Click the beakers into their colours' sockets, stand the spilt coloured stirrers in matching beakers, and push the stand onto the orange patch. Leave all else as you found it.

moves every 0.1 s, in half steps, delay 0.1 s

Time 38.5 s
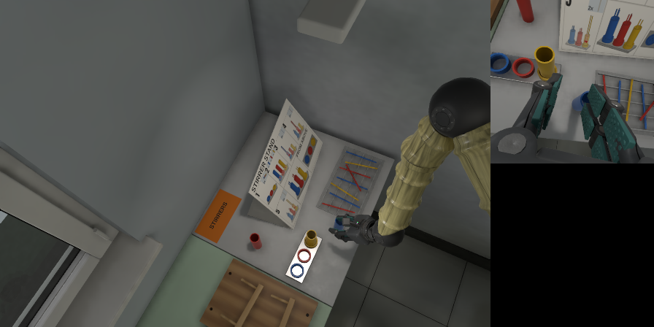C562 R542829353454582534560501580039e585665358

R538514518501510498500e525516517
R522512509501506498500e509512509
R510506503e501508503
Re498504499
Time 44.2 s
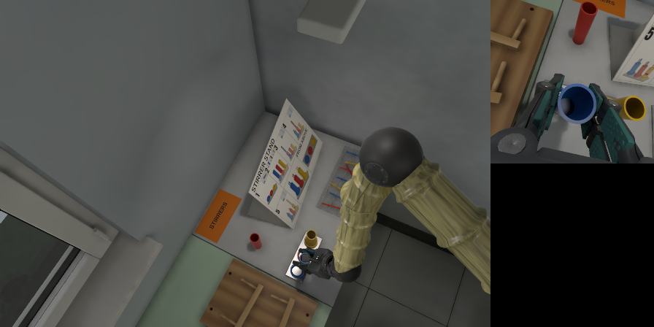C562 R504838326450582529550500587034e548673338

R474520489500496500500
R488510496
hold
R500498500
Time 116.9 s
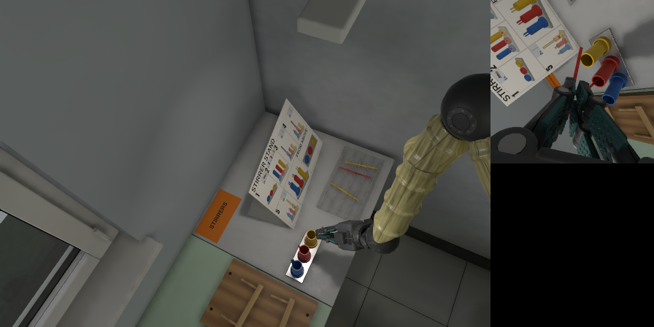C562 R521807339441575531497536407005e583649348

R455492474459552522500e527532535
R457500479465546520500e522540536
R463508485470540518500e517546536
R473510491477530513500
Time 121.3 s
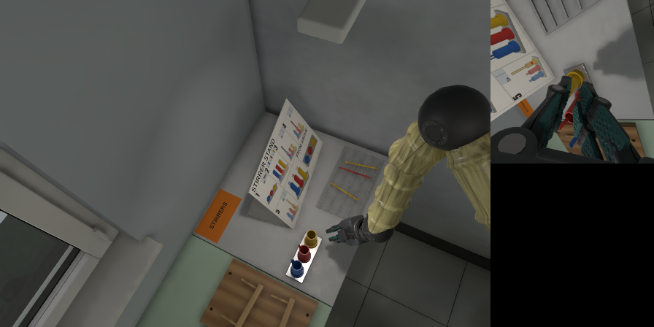C562 R535825347460589520534535413015e572654345

R554518573527434478500
R553520575527434483500
R553520575526434484500e507518517
R553520575526434484500
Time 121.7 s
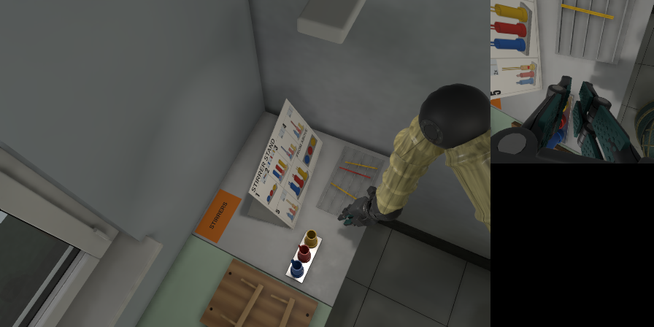C562 R548829365463591518578541454015e574657348

R553520575528434485500
R551522574529436488500
R550522576530436491500e485538512
R549524575531434492500e473546508
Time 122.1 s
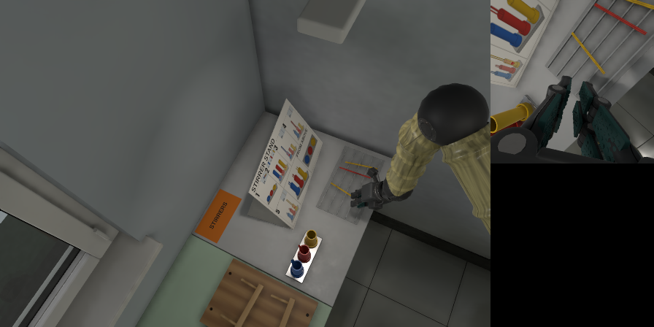C562 R559834381462590519592538506015e574663352

R547524574533436493500e469554508
R545526573535438494500e466560509
R543526572536438496500e468570513
R541528569539438498500
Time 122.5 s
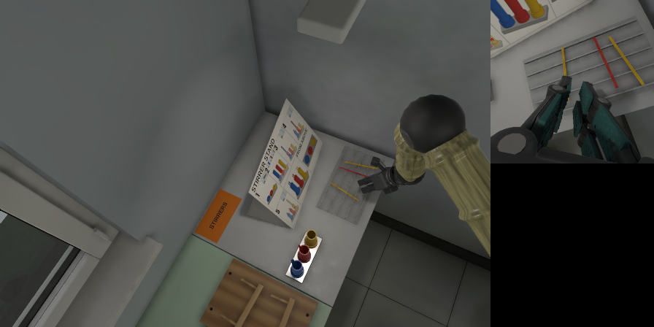C562 R568839395457588521582528551015e570672354

R537530567540440501500
R529528556539450503500
R521522542536460505500
R513516527529472506500
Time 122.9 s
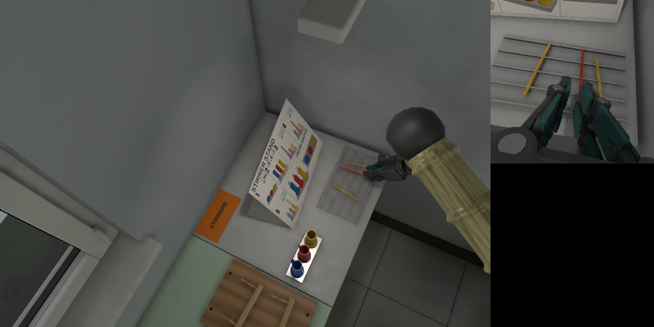C562 R576846410446580526550506586015e567692359

R506510514518484505500
R502502505510494503500
R500500500
hold
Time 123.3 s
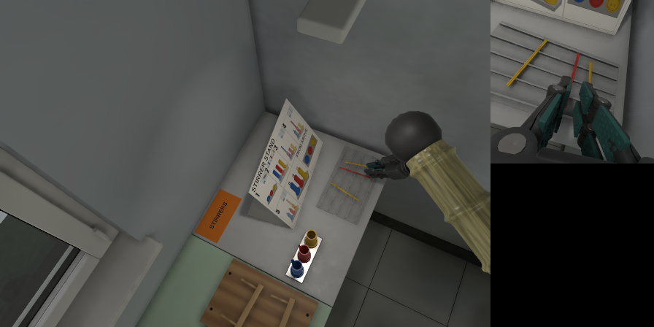C562 R576847412442577528543499590015e568696360

hold
R496504500
R492510503
R486520506
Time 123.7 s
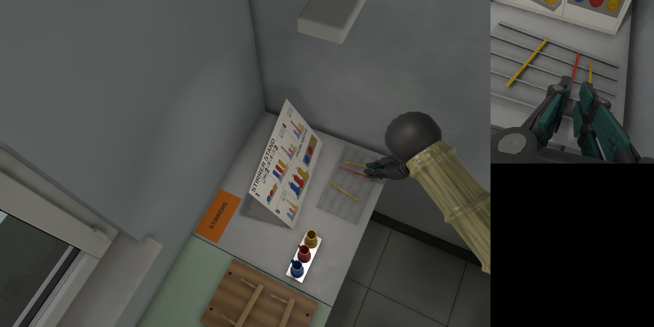C562 R576848412442577528543500590015e568696360

R480530508
R483534507
R489532503
R497522501
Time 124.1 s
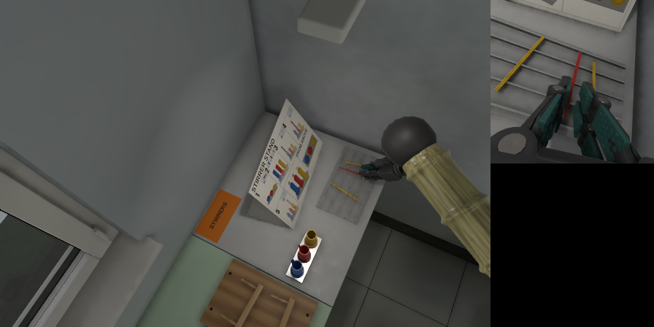C562 R572856414442577528544500590015e567703361

R499516497
hold
hold
hold
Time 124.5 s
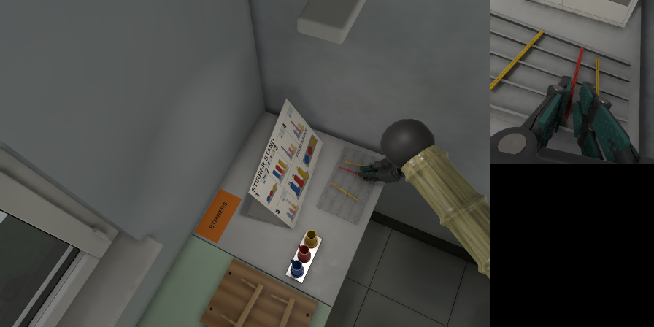C562 R572858414442577528544500590015e567705362

R501498498500500500485
hold
R500500500
hold
R501496498
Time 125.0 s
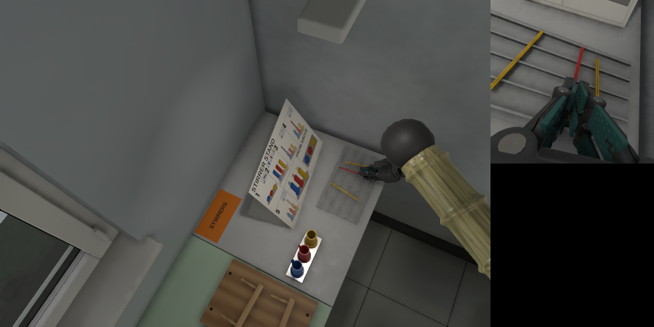C562 R572858414442577528544500590005e567705362

R501490498
R498480499
R498470499
R499468497
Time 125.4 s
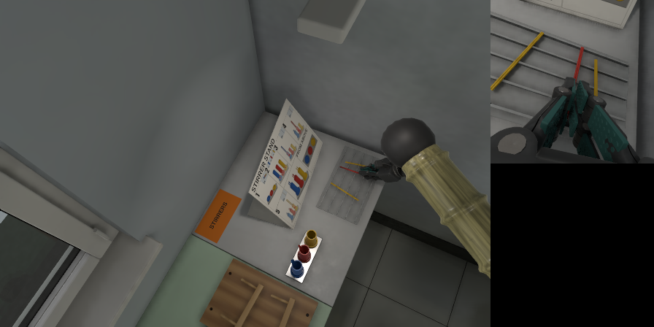C562 R572855414442577528544500590005e567702361

R501476498
R500486500
R500494500
hold
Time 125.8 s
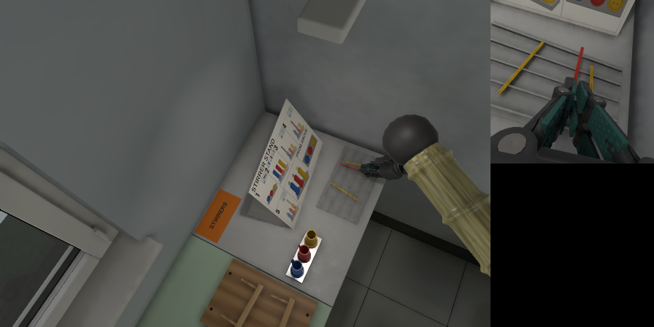C562 R572851414442577528544500590005e567699360

hold
R498492495496504503500
R497486489491512504500e503484499
R491476479482524509500
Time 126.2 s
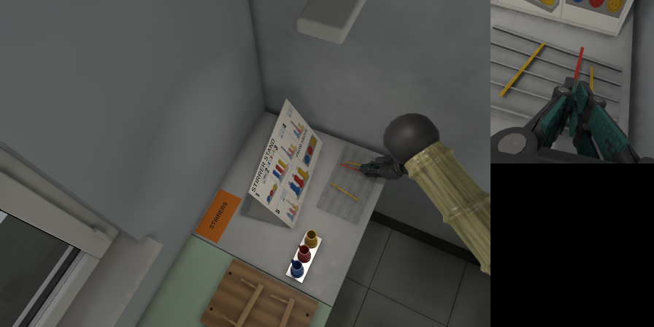C562 R572850413442576528547503588005e567697360

R484464467473536513500
R478454457467544516500
R471448447463550519500
R464448438459554522500
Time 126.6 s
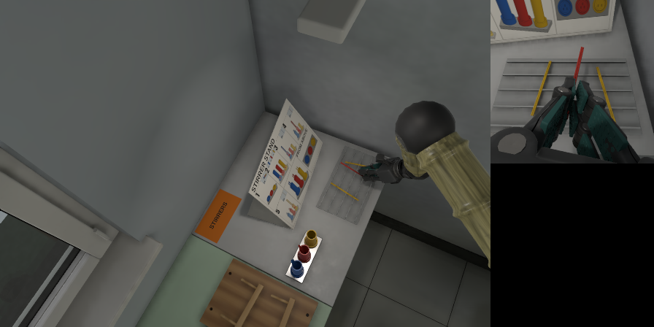C562 R567841404442576529570528565005e574683360

R460450434458554521500
R457450430458552521500
R456450429459552522500
R456452429459554522500
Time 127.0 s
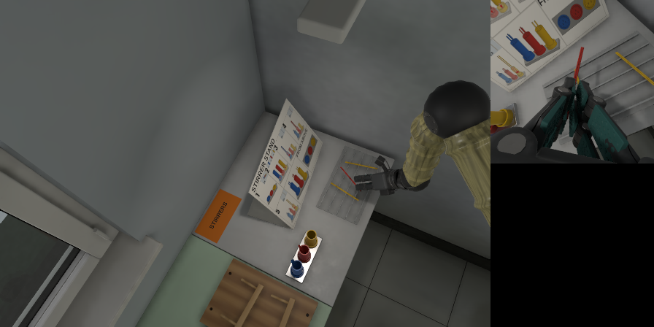C562 R560831392442576529581552527005e582670359

R452454428458554523500e552452496
R449454428458554523500
R449456428458554521500
R448458427458552521500
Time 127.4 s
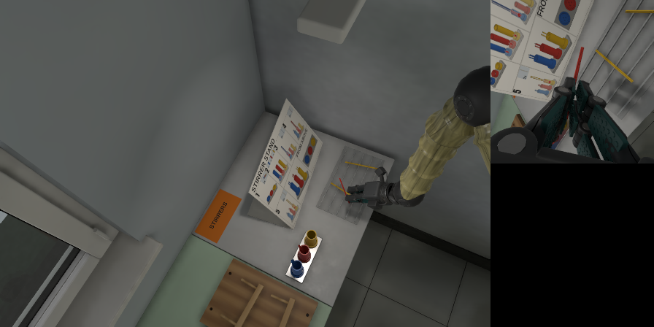C562 R549822377442575531572565476005e592659358

R449462426459552522500e533478497
R446464427458552523500e523486499
R443464427458552523500e521492502
R442468429458552523500e520500506
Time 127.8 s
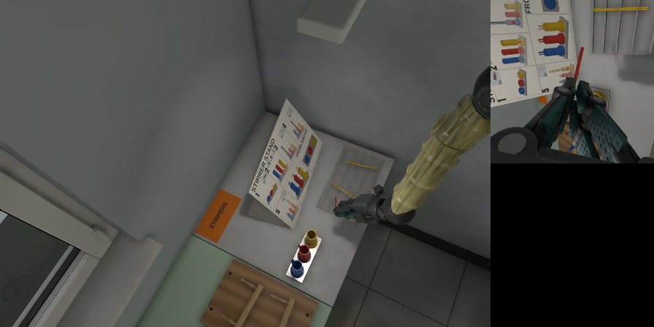C562 R536812359442575531538559429005e599653357

R444472430458554523500e516508508
R442474434458554523500
R440478437458552523500
R439486441458552523500
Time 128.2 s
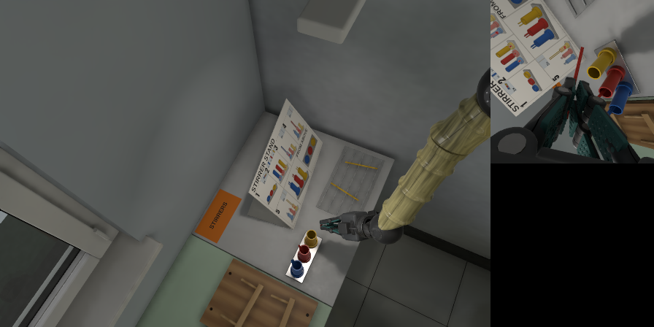C562 R526807347442575531501539408005e601655358

R441492444461550523500e496548525
R444500455465546520500e491552525
R451508468470538518500e493554526
R466510482477526513500e497546519
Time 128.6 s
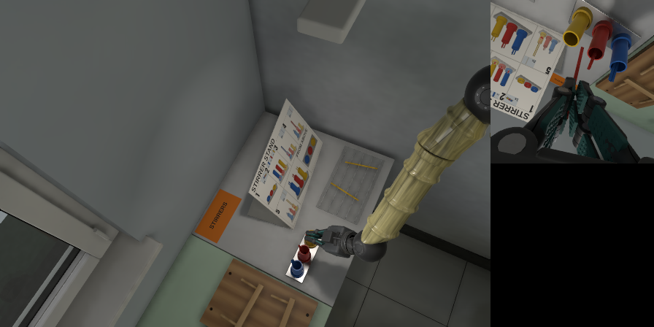C562 R512807335442575532460508409005e599666364

R480508492486516509500e502532514
R491504495493508505500e503518508
hold
hold
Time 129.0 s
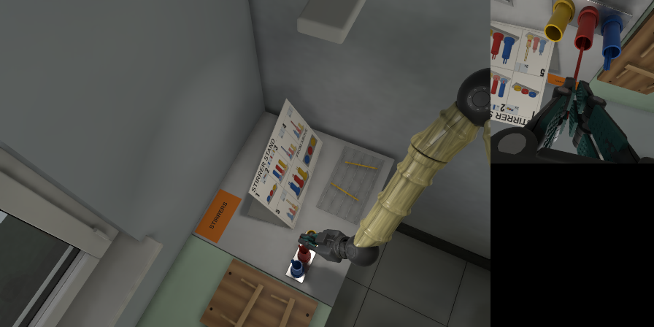C562 R509808334441574532452500412005e599670365

hold
R503510504
R504520505
R503538504
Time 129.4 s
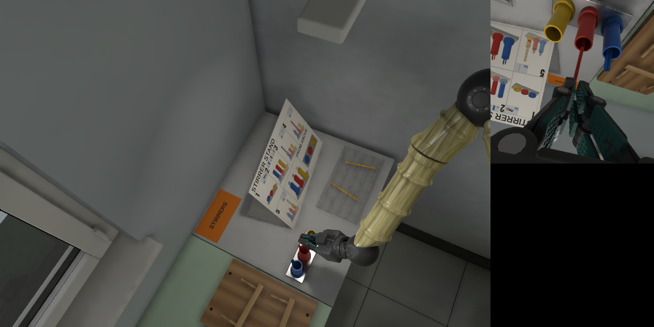C562 R510810335441574532452500412005e599672366

R502550501
R503564499e477558513
R504570497e474564511
R505566496e478560511
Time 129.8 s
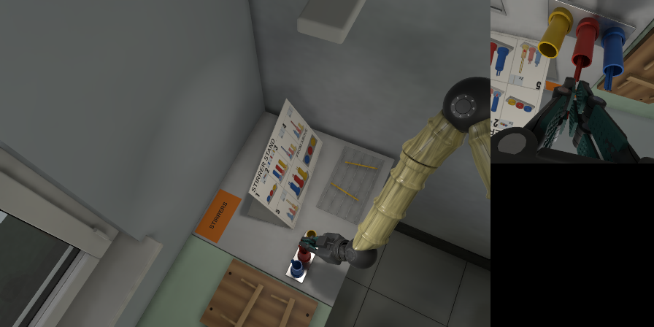C562 R510821335441574532452500412005e596680368

R505554498e483552507
R504538497
R502524496500498500500
R502510496
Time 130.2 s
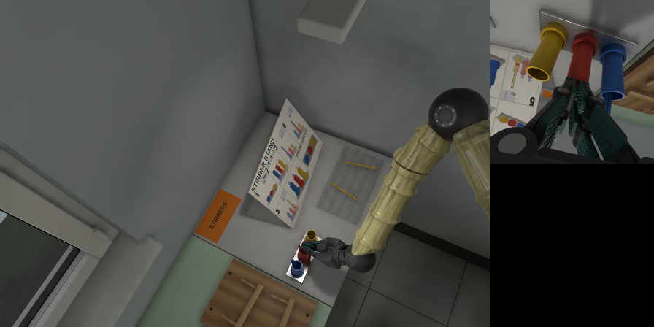C562 R511832335441574532452500412005e592691370

R501502498
hold
R500500500
R500500500500500500510
R500500500500500500509
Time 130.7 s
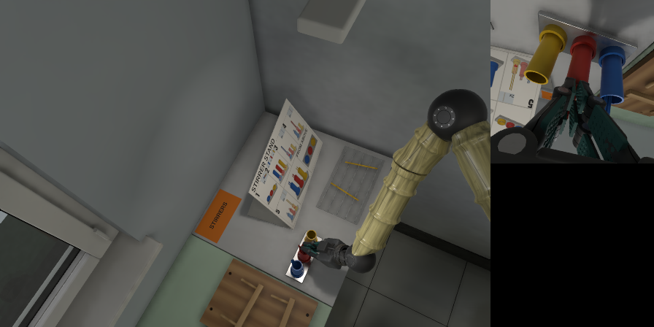C562 R511833335441574531453500412005e592693370

hold
hold
R501496498
R507490495
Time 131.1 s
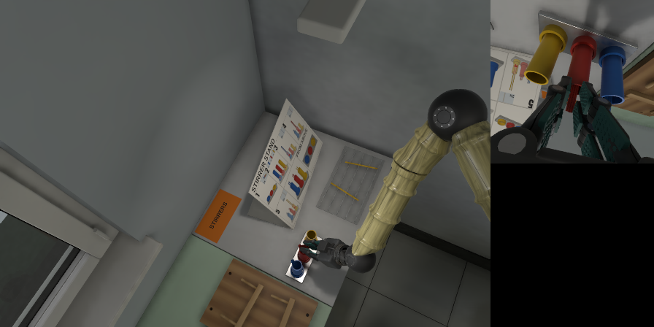C562 R511833335441574531453500412015e592693370

R515478490
R530460482
R542448479504496497500
R542458493519480490500e504444484
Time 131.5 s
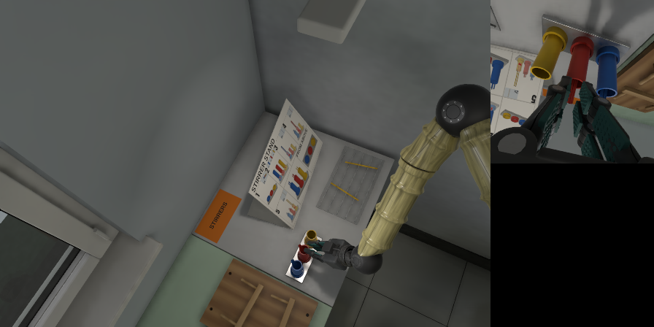C562 R516826332441574531453500412015e596689371

R536480510534462482500e465432468
R532496526543450475500e449432460
R532504537546448472500e445438458
R537506546546448472500e442446456
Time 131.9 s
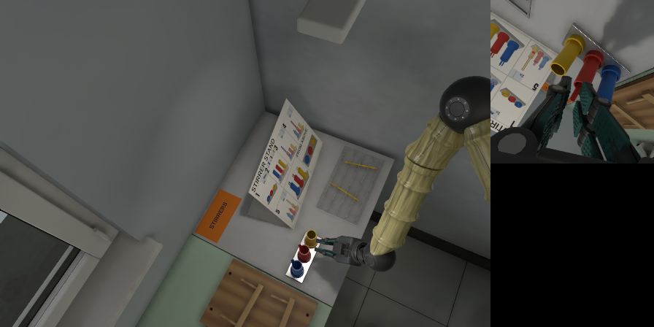C562 R524822335442574533483528406015e593676366

R539510550544448471500e440456455
R537514553544448471500e436464455
R537518555544448471500e431476455
R537518558544448471500e427486455
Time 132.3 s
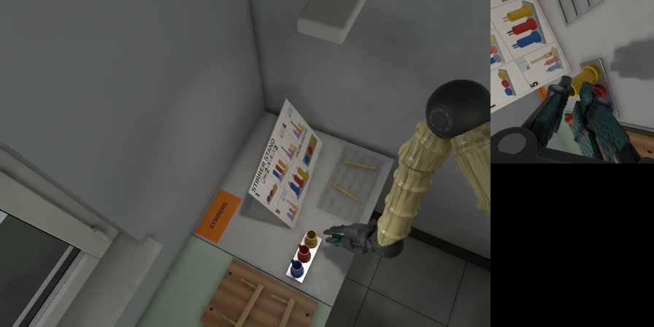C562 R533826347444575535532558425015e578666355

R537518558542448472500e425496454
R537520558542450472500e424508456
R537522558543450470500e420518454
R535524559543448470500
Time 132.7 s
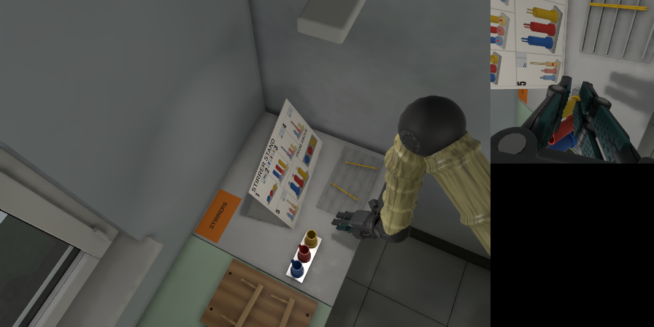C562 R541830360445575537567566465015e562667346

R535524559543448470500
R536526562543448470500
R534526561541448469500e422560459
R532528560541448469500e421570456
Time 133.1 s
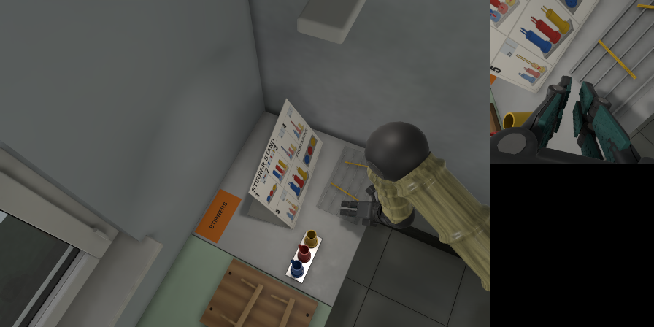C562 R549836373447576538584552514015e547677339

R530528559541448469500e426580457
R531532557541448469500
R528532555541450469500
R522532548535454471500
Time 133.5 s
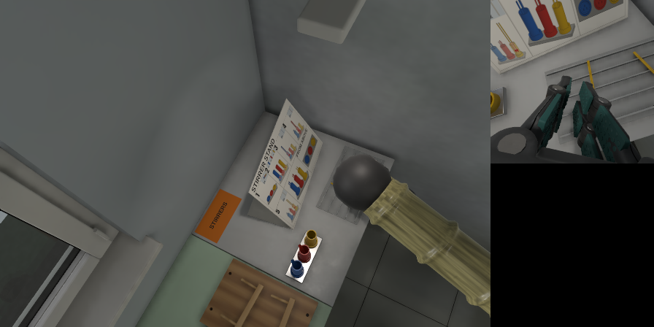C562 R556842386449576539578522559015e533695331

R515528540530462477500
R508522527522474484500
R506514514515484490500e479540480
Re489524487
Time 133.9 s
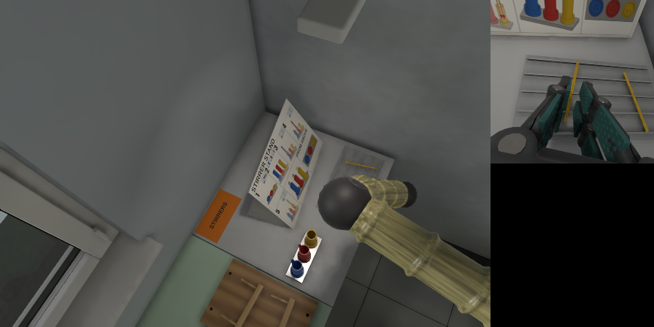C562 R557847392450577540565502576015e528706327

hold
hold
R498504504500500500500
R495512506
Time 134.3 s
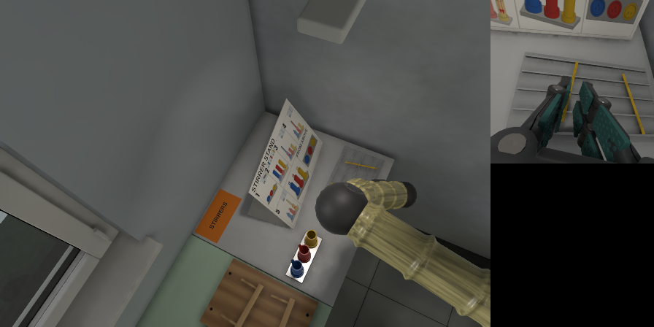C562 R558848392450576541564500577015e526709326

R488522510
R485532512
R488534510
R493532505
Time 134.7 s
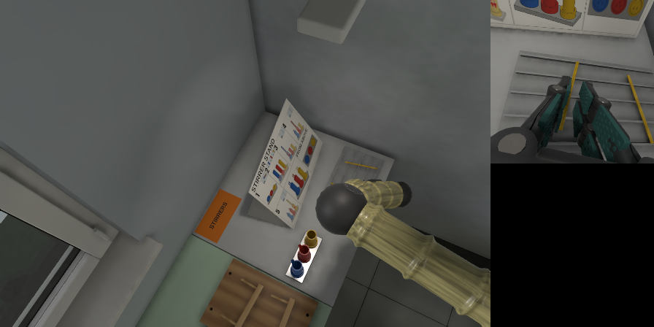C562 R555853395450577541564500577015e527712327

R497524501
R500516500
R501506498
hold
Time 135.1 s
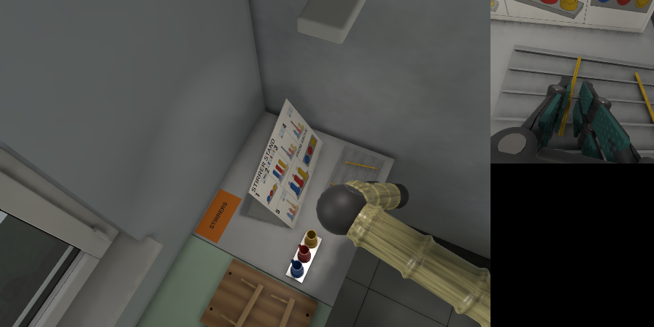C562 R555858395450576541564500577015e527717328

hold
hold
R500500500500500500485
hold
hold
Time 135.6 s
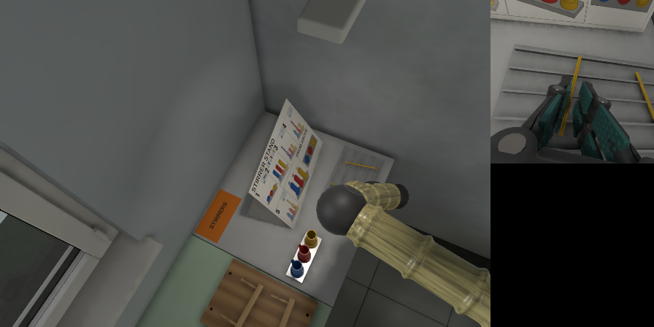C562 R555858395450576541564500577005e527717328

hold
R498494499
R498490499
R500480500
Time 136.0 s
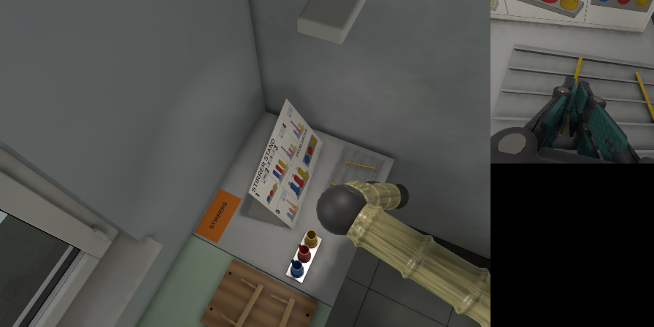C562 R555858395450576541564500577005e527716328

R501470498e494482490
R501470498e494480490
R499478497e497484494
R500486500e497484496
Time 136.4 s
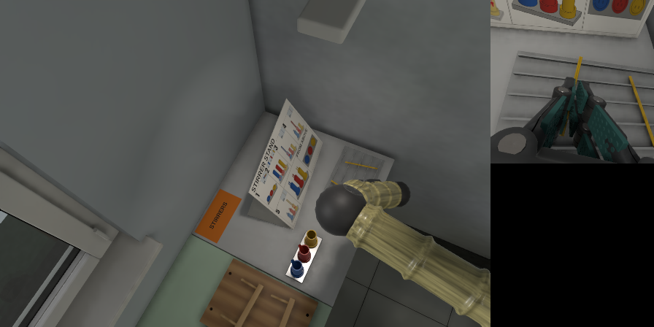C562 R555852395450577541564500577005e526712326

Re500492500
hold
hold
hold
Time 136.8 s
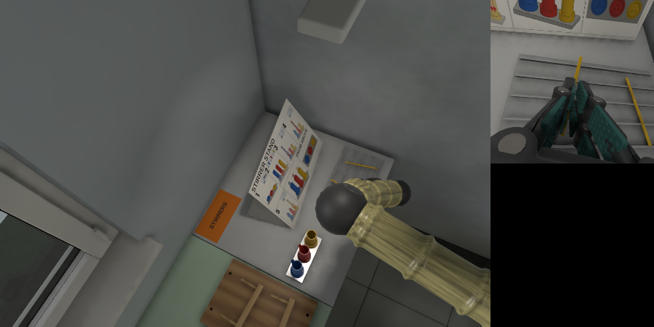C562 R555851395450577541564500577005e527711326

R500492496496506503500
R497484492492512507500
R495474484484524514500
R492464476475534521500
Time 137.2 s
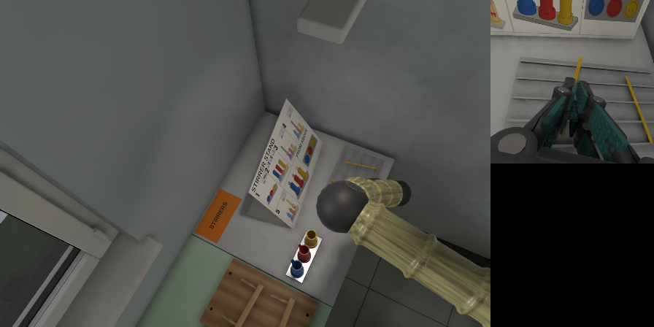C562 R555850394450576541567504574005e528708327

R488452467468544526500
R485448460462550530500
R480448456459552531500e567394535
R478450455459552531500
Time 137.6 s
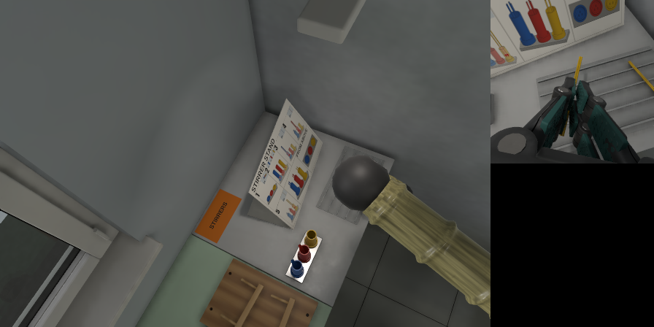C562 R552839387449576540584535541005e541684336

R475450453459552531500
R473450452459552531500
R471454451457552530500
R471456451456552531500e592436535
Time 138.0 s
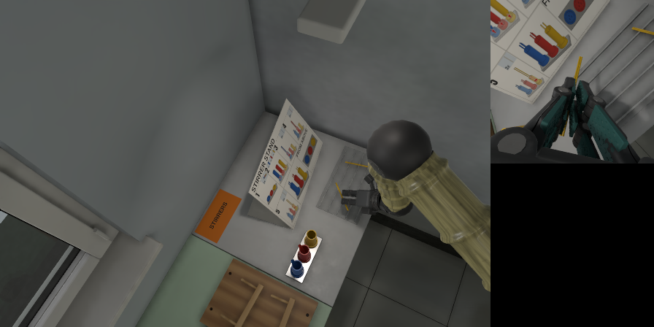C562 R546829377447576539580559493005e559665343

R470458450457552530500e590446531
R467460451457552530500e590456531
R467462451457552530500e589468533
R466466453458552528500e586478534
